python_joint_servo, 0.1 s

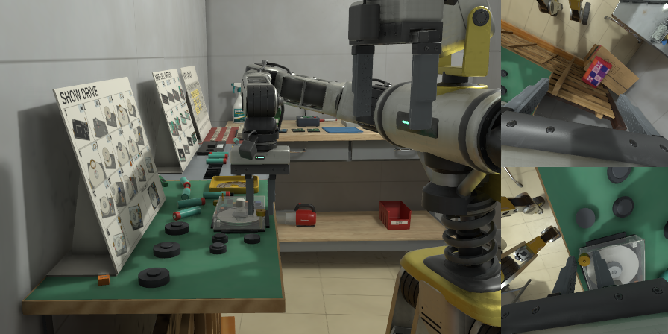R joints 106 50 -100 127 -81 85 5, 339 -162 1055, 0 0 -100, 95 -33 0, 27. L joints 155 54 -114 110 -46 106 -126, 310 240 1284, 0 0 -100, 0 100 0, 110. Torso joints 476. Base. Camera 608 734 1348, -26 -94 -22, -96 27 -2
right.servo_j([1.848, 0.865, -1.751, 2.219, -1.411, 1.491, 0.093])
right.gripper.move(0.027)
left.servo_j([2.701, 0.941, -1.996, 1.914, -0.802, 1.856, -2.196])
left.gripper.move(0.110)
torso.move(0.476)
base.move(0.000, 0.000, 0.000)

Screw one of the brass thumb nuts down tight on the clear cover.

right.servo_j([1.825, 0.868, -1.730, 2.221, -1.423, 1.501, -0.393])
left.servo_j([2.700, 0.944, -1.997, 1.919, -0.805, 1.853, -2.195])
torso.move(0.478)
